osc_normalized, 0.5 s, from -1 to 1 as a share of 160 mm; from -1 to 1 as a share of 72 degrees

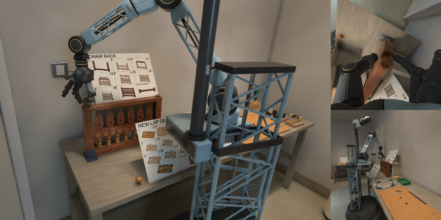R 420 584 1086, -2 0 -100, 83 56 -1, 43, tips 0 -34 176, 30 124 157, 0 33 178, -30 124 158. Base. Camera -726 640 1469, 85 -38 -35, -39 -92 6

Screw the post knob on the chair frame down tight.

[0.062, -0.066, 0.020, 0.000, -0.006, 0.205, 0.42, 0.000, -0.006, 0.000, 0.000, 0.000, 0.000, 0.000, 0.000, 0.000, 0.000, 0.000, 0.000, 0.000, 0.000, 0.000]
